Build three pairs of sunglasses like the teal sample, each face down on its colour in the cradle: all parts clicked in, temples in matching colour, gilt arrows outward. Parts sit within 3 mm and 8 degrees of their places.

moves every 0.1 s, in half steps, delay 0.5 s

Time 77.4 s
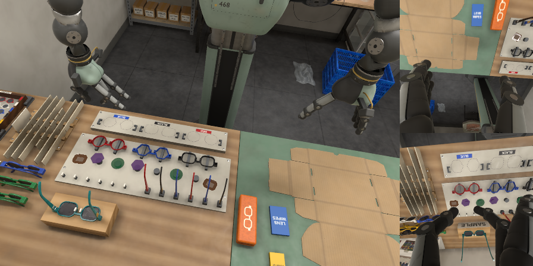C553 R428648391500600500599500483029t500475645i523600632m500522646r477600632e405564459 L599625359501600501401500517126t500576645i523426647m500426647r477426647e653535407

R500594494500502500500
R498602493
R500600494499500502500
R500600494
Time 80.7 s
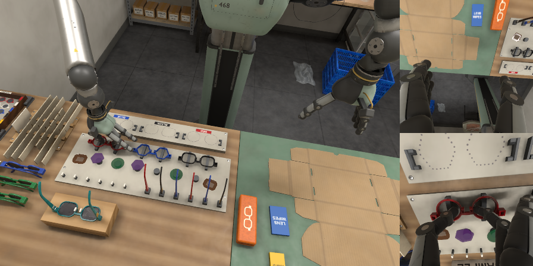C553 R428700388500600501598500482029t500475645i523600632m500522646r477600632e409583445 L599625359501600501401500517126t500576645i523426647m500426647r477426647e653535407

Rt500499500m500499500
Rt500502499i500502498m500495498r500502498
Rt500504499i500499501m500493498r500499501
Ri500498502m500494498r500498502
Ri500497502r500497502
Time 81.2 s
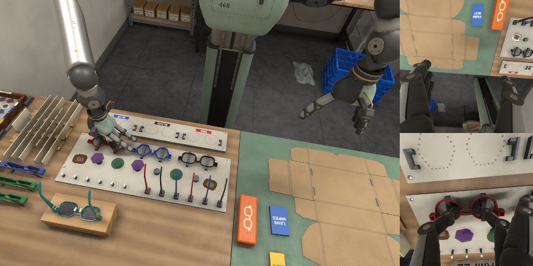C553 R428700388500600501598500482023t500478645i523599632m500519646r477599632e409583444 L599625359501600501401500517126t500576645i523426647m500426647r477426647e653535407

Rt500504499i500497502r500497502
hold
Ri500496503r500496503
R500496503i500495503r500495503
R503482503
R511468502
R541468504t500504499i500497502m500496499r500497502
R574476509r500497502
R596486512
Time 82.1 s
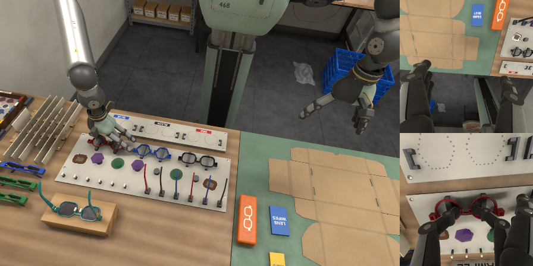C553 R428700388500600501598500482020t500479645i523592638m500517646r477592638e409583445 L599625359501600501401500517126t500576645i523426647m500426647r477426647e653535407

R604496511m500495499e523500459
R603500510e528504453
R601500512e533506447
R603502513
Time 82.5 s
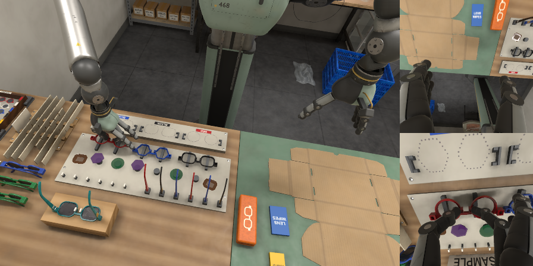C553 R436694389500600501598500482019t500480645i523588640m500517646r477588640e409581444 L599625359501600501401501517126t500576645i523426647m500426647r477426647e653535407

R601500512
R601496512
R602500514
R601500512
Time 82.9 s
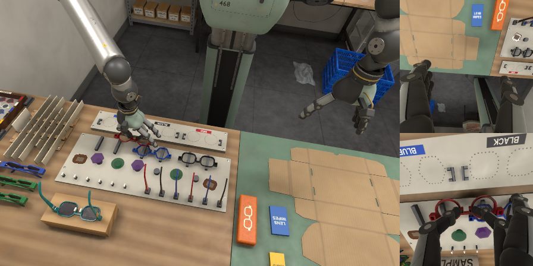C553 R462695391500600501598500482019t500480645i523587641m500517646r477587641e415582435 L599626359501600501401500517126t500576645i523426647m500426647r477426647e653535407

R604500511498500499500e566514443
R601500512e571514446
R600500510e577516448
R596502512e575516454
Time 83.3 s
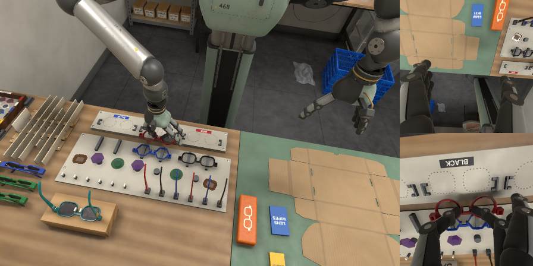C553 R481694394500600501598500482019t500480645i523587641m500517646r477587641e425585423 L599625359501600501401500517126t500576645i523426647m500426647r477426647e653536407

R589502511e575512460
R562510509e554518475
R534514506e532518488
R512510505
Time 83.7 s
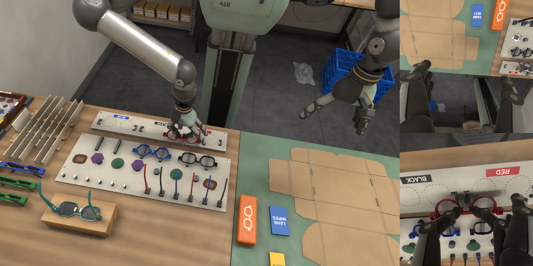C553 R507695396500600501598500482019t500480645i523587641m500517646r477587641e440588411 L599625359501600501401500517126t500576645i523426647m500426647r477426647e653535406

R500502503
hold
hold
hold
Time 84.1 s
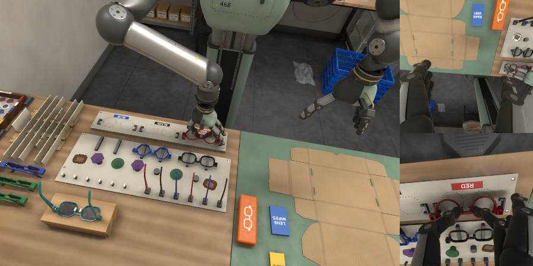C553 R519697397500600501598500482019t500480645i523587641m500517646r477587641e453592404 L600625359500600501401500517126t500576645i523426647m500426647r477426647e653535407

hold
hold
hold
hold
R497500503
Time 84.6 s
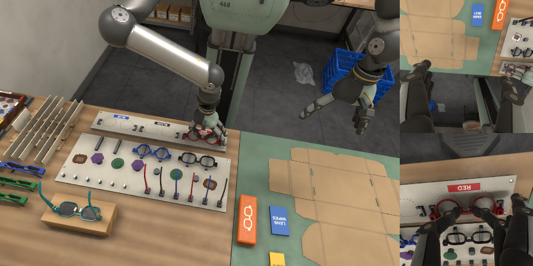C553 R519697397500600501598500482019t500480645i523587641m500517646r477587641e453592404 L600625359501600501401500517126t500576645i523426647m500426647r477426647e653535407

R496500502
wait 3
R499502507497500497500
R499506510497500495500
R498510509
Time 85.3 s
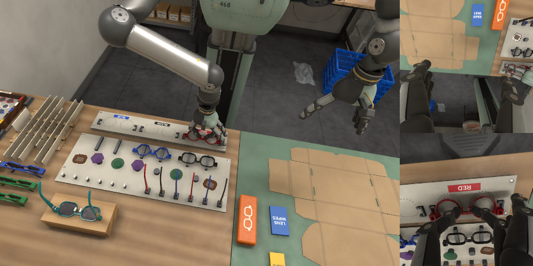C553 R518697397501600501598500482019t500480645i523587641m500517646r477587641e453592405 L600625359500600501401500517126t500576645i523426647m500426647r477426647e653535407

R498512506t500503499m500496499
R499508504498500499500t500501500m500499500
Rt500499500m500501500
hold
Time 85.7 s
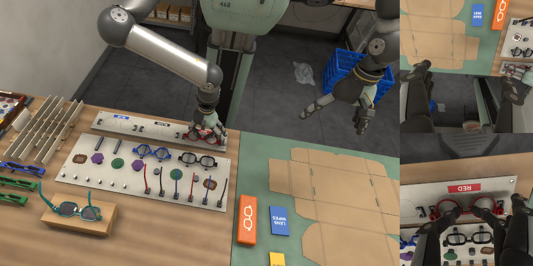C553 R519698398502600499598497482019t500480645i523587641m500517646r477587641e451593405 L600625359500600501401500517126t500576645i523426647m500426647r477426647e653535407

R499502502t500498500
Rt500498500m500501499
Rt500496501m500502500
Rt500495501m500503500
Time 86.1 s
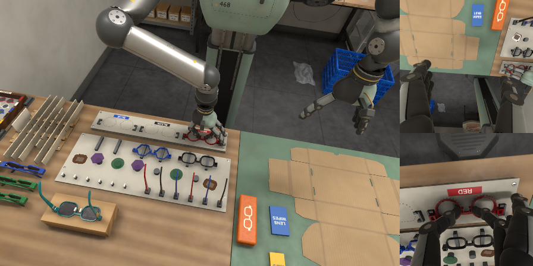C553 R518700399503600499598497482020t500481644i523587641m500518647r477587641e450594406 L600625359500600501401500517126t500576645i523426647m500426647r477426647e653535407

Rt500495501m500502500
Rt500494501m500501500
hold
Rt500494501
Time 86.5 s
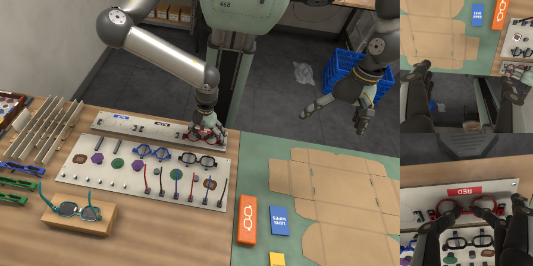C553 R519700399503600499598497482022t500480644i523587641m500519646r477587641e450594406 L600625359500600501401500517126t500576645i523426647m500426647r477426647e653535407

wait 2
R496488502
R496472499
R494464479501500498500t500500501i500506496m500501500r500506496
R491468455502500501500t500502500i500510493r500511493
R486482432i500512491r500512491
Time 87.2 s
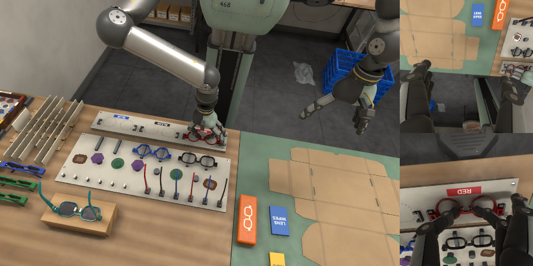C553 R519700399503600499598496482027t500476644i523587641m500521646r477587641e451594406 L600625359500600501401500517126t500576645i523426647m500426647r477426647e653535407

R485494420503500503500i500510493r500510493e521486489
R483500419503500503500i500507495e529488485
R487502427500500503500t500501500
R490510451r500503497
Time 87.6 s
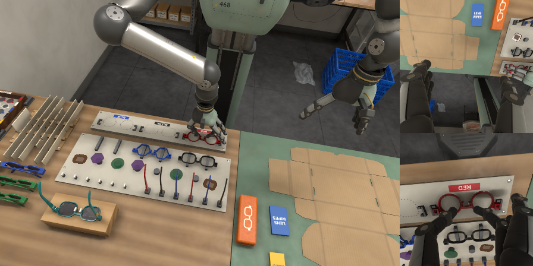C553 R517694394503600500598497482030t500474645i523591638m500522646r477592638e450590406 L599625359501600501401500517126t500576645i523426647m500426647r477426647e653535407

R493516478i500501499
R494512492
hold
hold
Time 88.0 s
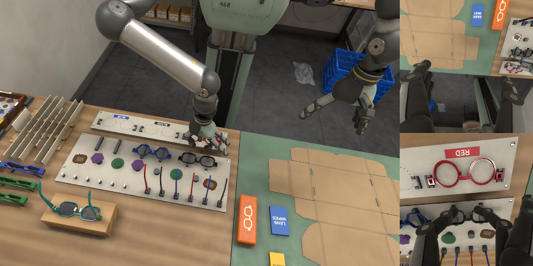C553 R514693378501600501598499482030t500475645i523602630m500522646r477600632e454587403 L600625358501600501401500517126t500576645i523426647m500426647r477426647e653535407

hold
hold
hold
hold
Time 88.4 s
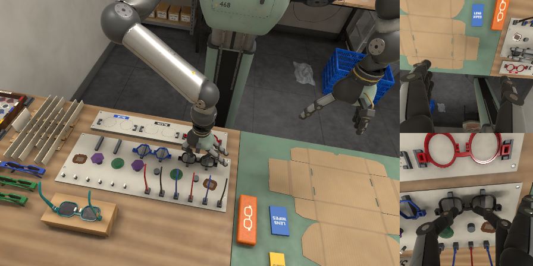C553 R513696372501600501598500482029t500476645i523601631m500522646r477602629e456589403 L600625359500600501401500517126t500576645i523426647m500426647r477426647e653535407

R502506501500502500500
R504514501
R503516503
R502514504
R500508503
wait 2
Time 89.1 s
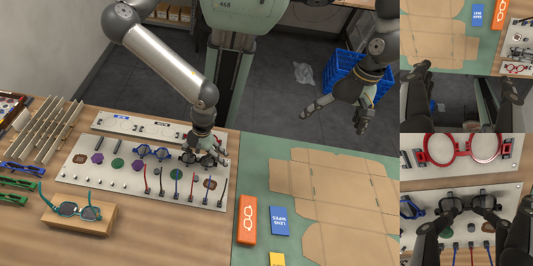C553 R514698372501600501598500481029t500476645i523601631m500522646r477602629e456590403 L600625359500600501401500517126t500576645i523426647m500426647r477426647e653535407

Rt500502500m500499500
R499500502t500505500m500496500
hold
Rt500505500m500496500
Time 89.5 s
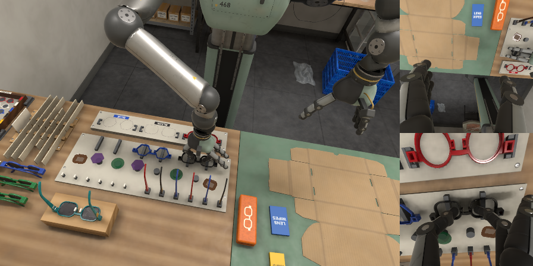C553 R514700372501600501598500481029t500476645i523601631m500522646r477602629e457591403 L600625359500600501401500517126t500576645i523426647m500426647r477426647e653535407

Rt500505500m500496500
Rt500501500m500500501
Rt500503499i500500499m500495498r500498502
Rt500503498i500497502m500493497r500495505
Rt500505498i500496503m500492497r500494505
Ri500497502m500493498r500494505
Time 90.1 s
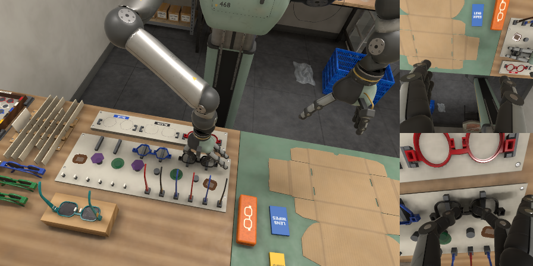C553 R514700372501600501598500481020t500481645i523601631m500519647r477602629e457592403 L600625359500600501401500517126t500576645i523426647m500426647r477426647e653535407

Ri500499500r500494504
Ri500501499r500494504
Rr500495504
Rr500494504
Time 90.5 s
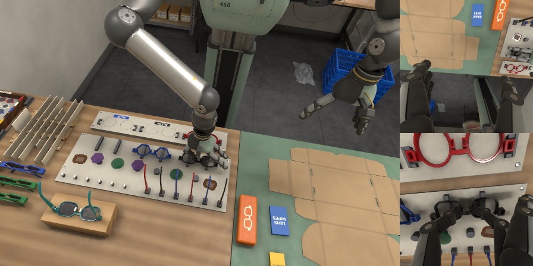C553 R514700372501600501598500481019t500481645i523594636m500517646r477598633e457592403 L600625359500600501401500517126t500576645i523426647m500426647r477426647e653535407

R497496503
R495480506r500499500
R487464512i500503498r500499500
R463468534
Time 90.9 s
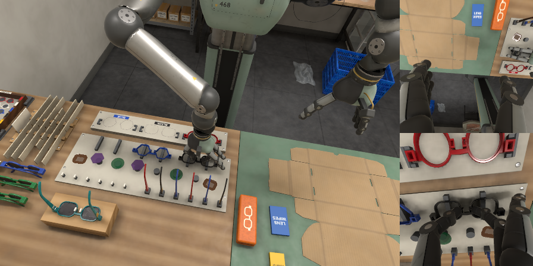C553 R514700372501600501598500481019t500481645i523590639m500517646r477592638e457592403 L600625359500600501401500517126t500576645i523426647m500426647r477426647e653535407

R436482558e431482530
R418492572e418486542
R414498574e416490551
R416502575
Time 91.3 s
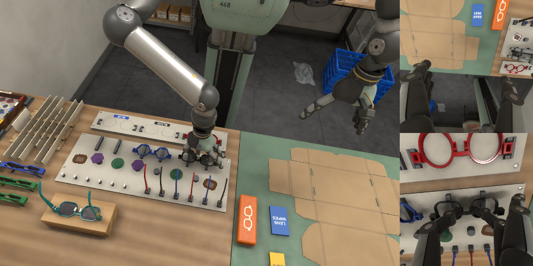C553 R513696373501600501598500481019t500481645i523590639m500517646r477588640e455589403 L600625358500600501401500517126t500576645i523426647m500426647r477426647e653535407

R417502574
R418502572
R426502566
R447510549
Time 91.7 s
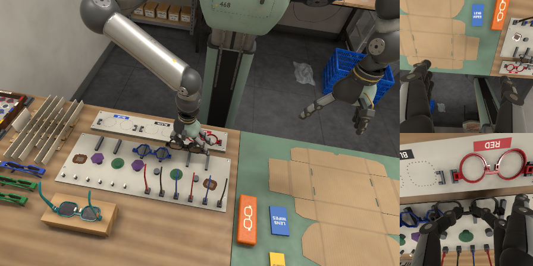C553 R497694387501600501598499481019t500481645i523593637m500517646r477587640e437586412 L599625359500600501401500517126t500576645i523426647m500426647r477426647e653535407

R468518530
R485512514
hold
hold
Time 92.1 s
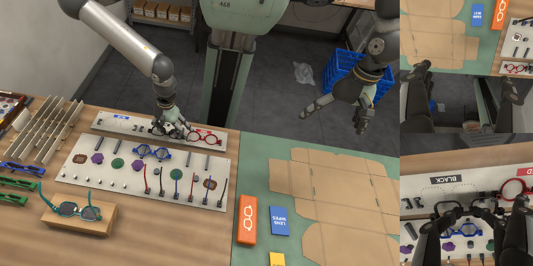C553 R480694402501600501598499481019t500481645i523593637m500517646r477587640e420586428 L599625359500600501401500517126t500576645i523426647m500426647r477426647e653535407

hold
hold
hold
hold
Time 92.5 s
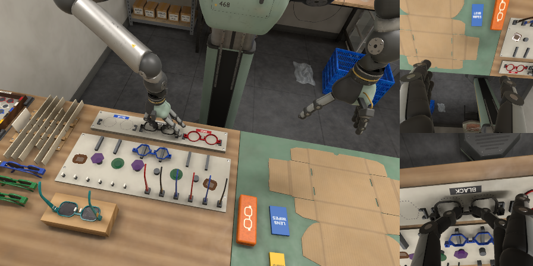C553 R475697406501600501598499481019t500481645i523593637m500517646r477587640e417587433 L599625358501600501401500517126t500576645i523426647m500426647r477426647e653535406

R502500501
hold
hold
R502498501
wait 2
R500502503498498499500
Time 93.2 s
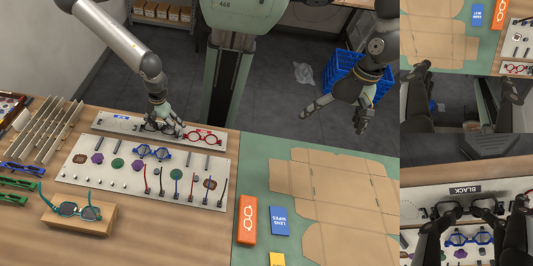C553 R476697406501600501598499481019t500481645i523593637m500517646r477587640e417587432 L599625359501600501401500517126t500576645i523426647m500426647r477426647e653535407

R500506503497498497500e497498503
R500510503498500496500
R499512502t500503499m500495499
Rt500501500m500498500
Rt500499500m500501500
hold
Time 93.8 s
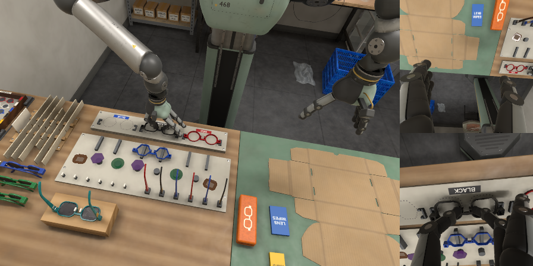C553 R476698406502600500598498482019t500481645i523593637m500517646r477587640e417587433 L599625359501600501401500517126t500576645i523426647m500426647r477426647e653535407

Rt500499500
Rt500498500m500501500
Rt500496500m500503500
hold
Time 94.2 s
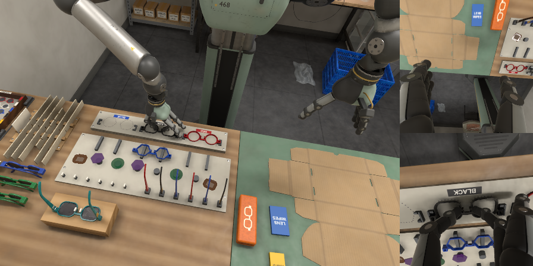C553 R475700406503600500598497482020t500481645i523593637m500518647r477587640e417588433 L599625359501600501401500517126t500576645i523426647m500426647r477426647e653535407

hold
Rt500499500
hold
hold
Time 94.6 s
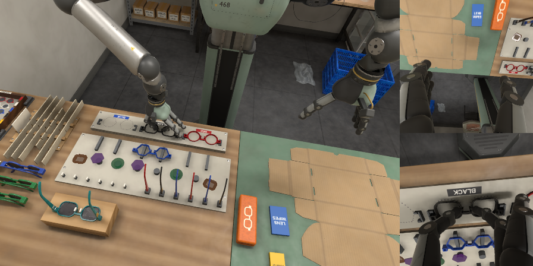C553 R476700406503600500598497482023t500479645i523593637m500520647r477587640e417588433 L599625359501600501401500517126t500576645i523426647m500426647r477426647e653535407

R502486501
R501470498497500500500
R497464479499500502500i500505496r500507495
R491468455t500499500r500511493
R488482431r500512492
R489496419502500501500i500504497r500508494
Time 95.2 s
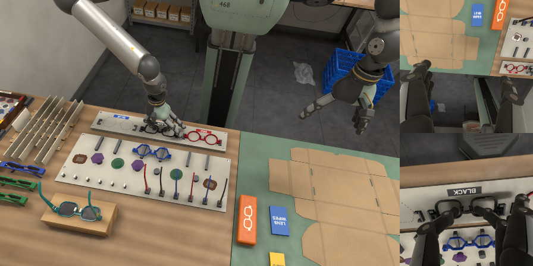C553 R476699406503600500598497482028t500477645i523593637m500522647r477587640e417587433 L599625359501600501401500517126t500576645i523426647m500426647r477426647e653535407

R487502417500500503500i500504497r500505496e534494458
R488504426500500503500i500504497e534496461
R491510452i500504496r500504496e525506474
R496516478i500504496r500502498e516510485 Le497502497
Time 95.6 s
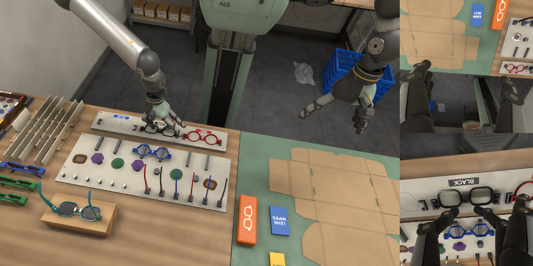C553 R474693399502600499598498482028t500476645i523595635m500522647r477595635e418584431 L599625359501600501401500517126t500576645i523426647m500426647r477426647e653535406

R497512492m500501500r500502498
R498502499r500503497
hold
hold
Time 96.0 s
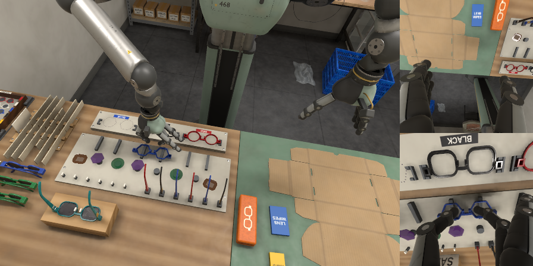C553 R472694381501600501598499482028t500476645i523599632m500522647r477601630e424583424 L599625358501600501401500517126t500576645i523426647m500426647r477426647e653534406

hold
R499506502
R499514502
R499518502
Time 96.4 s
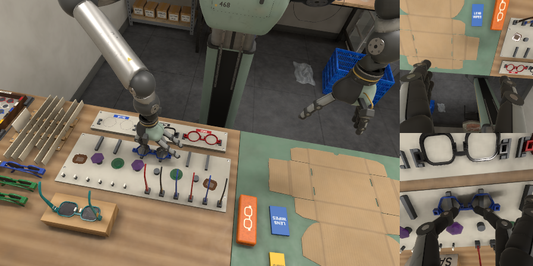C553 R471696379501600500598499482029t500476645i523602629m500523647r477600631e425584423 L599625359501600501401500517126t500576645i523426647m500426647r477426647e653535407

R499518502501500498500t500502500m500498500r500502498
Rt500505500m500495500
R502504501500500500500m500495500
Rt500505500m500495500
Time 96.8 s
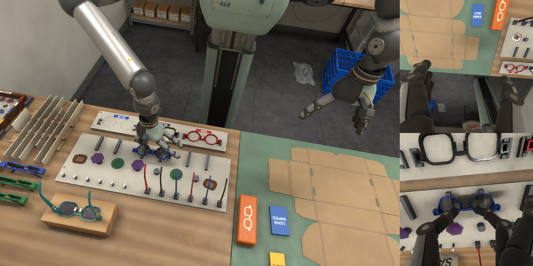C553 R471697379501600500598499482029t500476645i523603629m500523647r477600631e425585423 L599625359501600501401500517126t500576645i523426647m500426647r477426647e653535407

Rt500501500m500498500
Rt500503499i500498502m500495498r500502498
Rt500504498i500495504m500493497r500499501
Rt500505498i500494505m500492497r500497502
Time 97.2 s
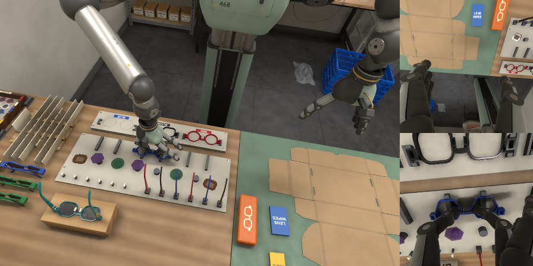C553 R471700379501600501598499482023t500479645i523603629m500519647r477600632e426587422 L599625359501600501401500517126t500576645i523426647m500426647r477426647e653535407

R497496503i500494505m500493498r500497503
R496480505i500494505r500497502
R489464512i500493505r500495504
R464468535i500493505m500495499
R436480558
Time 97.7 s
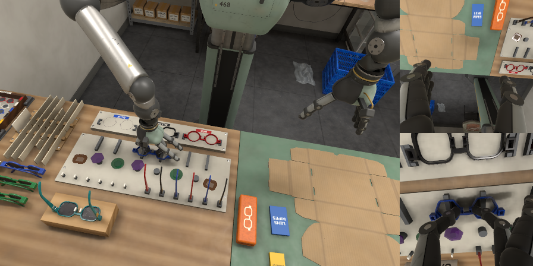C553 R471700379501600501598499482020t500480645i523600631m500518646r477598633e426587422 L599625359501600501401500517126t500576645i523426647m500426647r477426647e653535407

R420492571i500495503r500500499e444486573
R417500574
R419502575m500494498r500501499
R419502575r500495503
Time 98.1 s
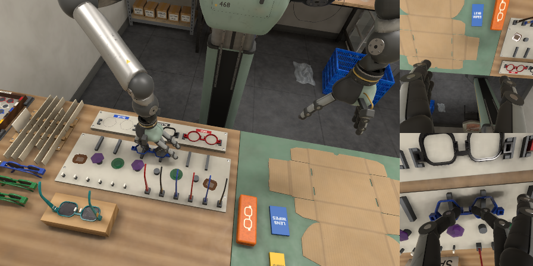C553 R467695383501600501598499482019t500480645i523591638m500517646r477594637e421584427 L600625358500600501401500517126t500576645i523426647m500426647r477426647e653535407

R421502572
R427504569
R449510549
R469516529
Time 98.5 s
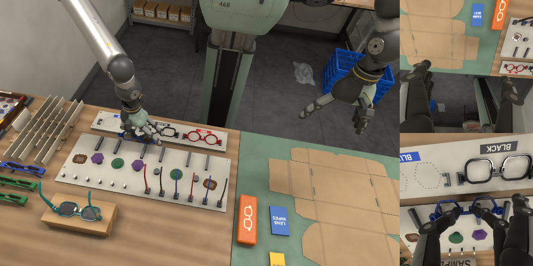C553 R449694398501600500598499482019t500480644i523587641m500517647r477593637e409582446 L599625359501600501401500517126t500576645i523426647m500426647r477426647e653535407

R487512512500500503500
hold
R502498501
hold
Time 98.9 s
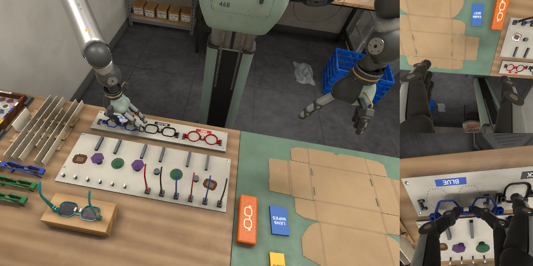C553 R435695411501600500598499482019t500480644i523587641m500517646r477587640e402582465 L599625359501600501401500517126t500576645i523426647m500426647r477426647e653535407

hold
hold
hold
R502502501498500496500
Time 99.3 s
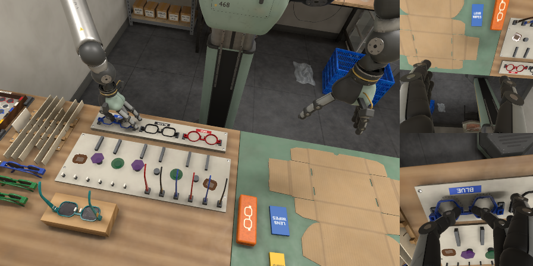C553 R432698413500600500598500482019t500480644i523587641m500517646r477587640e402583466 L599625358501600501401500517126t500576645i523426647m500426647r477426647e653535406

R502504501495500493500
R503508503
R503510503497500497500t500503499m500495498
R503508503t500501500m500498500
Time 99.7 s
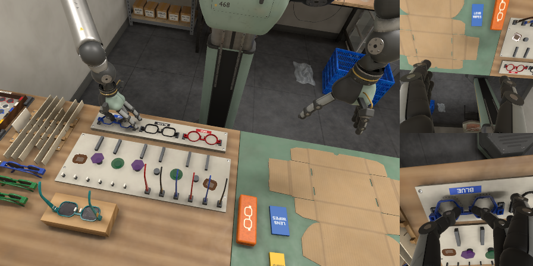C553 R432697413500600500598500482019t500480644i523587641m500517646r477587640e402583466 L599625359501600501401500517126t500576645i523426647m500426647r477426647e653535406

Rt500499500m500501500
R502500501
Rt500499500m500501500
Rt500498500m500501500
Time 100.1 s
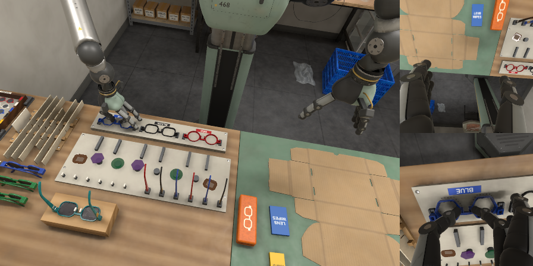C553 R432699413504600498598496482019t500480644i523587641m500517646r477587640e402584468 L599625359501600501401500517126t500576645i523426647m500426647r477426647e653535406

Rt500496500m500503499
Rt500495501m500503500
Rt500495501m500502500
Rt500495501
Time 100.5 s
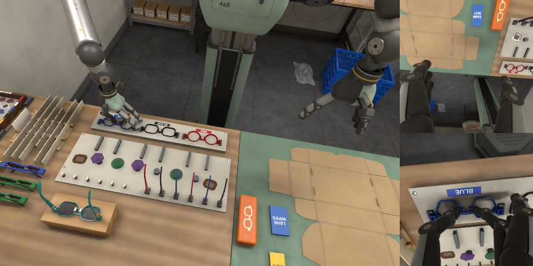C553 R432700413504600498598496482021t500480644i523587641m500519647r477587640e402584469 L599625359501600501401500517126t500576645i523426647m500426647r477426647e653535406

Rt500495501
hold
Rt500496501
R500500503
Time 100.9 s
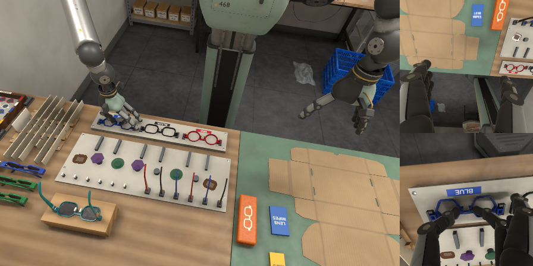C553 R433700413504600498598496482025t500478644i523587641m500521646r477587640e402584469 L599625359501600501401500517126t500576645i523426647m500426647r477426647e653535406

Rt500496501
R500496503
R500482503
R501464498t500497500i500503498m500503500r500503498
R504458490500494500500t500496500i500509494m500507500r500509494
R504464480500486500500t500493500i500512492m500510500r500511492
R507480474500476500500t500491500i500511492m500511500r500510492
R507494474502470501500i500508494m500509500r500508494
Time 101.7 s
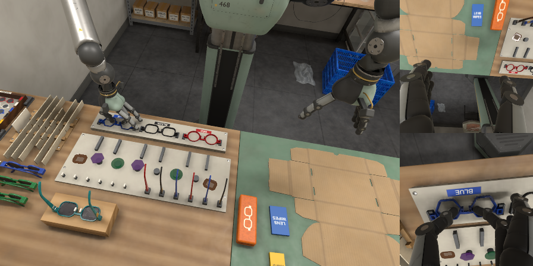C553 R432698413504600498598496482030t500473645i523587641m500521646r477587640e401583470 L599625359501600501401500517126t500576645i523426647m500426647r477426647e653535406

R505500470500466503500
R508500464499464502500i500503497r500503498
R508500464499466502500i500501499
R508500464499464502500i500501499
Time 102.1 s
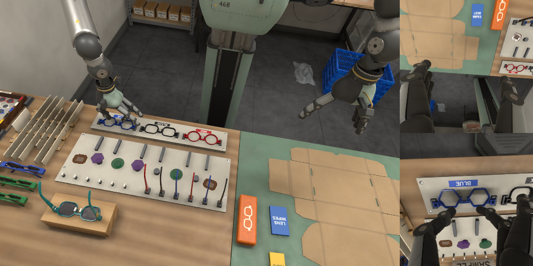C553 R433691409505600498600495495047t500467645i523598633m500532647r477598633e402582468 L599625359501600501401500517126t500576645i523426647m500426647r477426647e653535406

R508500464499464502500i500503497
R508500464500466500500i500503497
R508502464502466501500
R508502464500464503500i500503497
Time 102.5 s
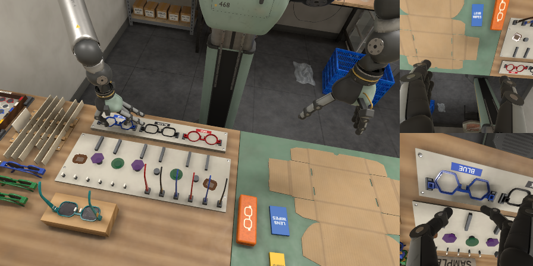C553 R434692402504600499598496519054t500464645i523600631m500535647r477602629e403581460 L599625359501600501401501517126t500576645i523426647m500426647r477426647e653535406

R509500465499464502500
R509500465499466502500
R508500464499466502500
R508500464499464502500e523492459
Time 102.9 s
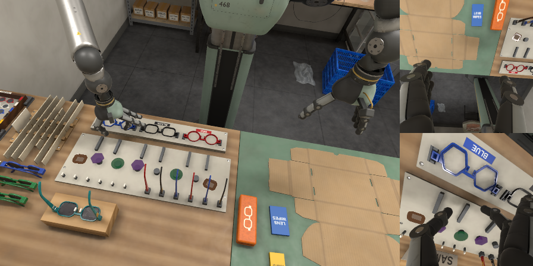C553 R436693392503600500588497548054t500463645i523600631m500535647r477602629e406581451 L599625359501600501401501517126t500576645i523426647m500426647r477426647e653535407

R508500464499464502500
R508500464499466502500
R508502464499466502500
R508500464499466502500
